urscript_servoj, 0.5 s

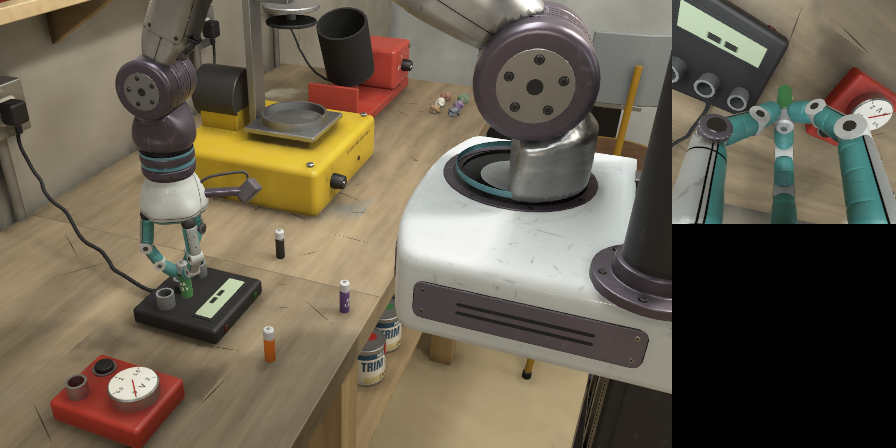R joints -8 52 104 24 -82, 429 53 121, -1 0 -100, 0 100 0, 8, tips 0 -10 122, 9 5 121, -10 6 122. Torso joints 817. Camera 2 610 566, 33 -80 -49, -93 -38 0
servoj([-0.1387, 0.9151, 1.8155, 0.4176, -1.4325])
rq_move(239)
set_thumb([0.000, -0.010, 0.122])
set_index([0.009, 0.005, 0.121])
set_middle([-0.010, 0.006, 0.122])
set_torso([0.817])

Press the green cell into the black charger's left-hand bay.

servoj([-0.0401, 1.0811, 1.4826, 0.5773, -1.5307])
rq_move(255)
set_thumb([0.000, 0.002, 0.115])
set_index([-0.007, -0.002, 0.112])
set_middle([0.008, -0.004, 0.109])
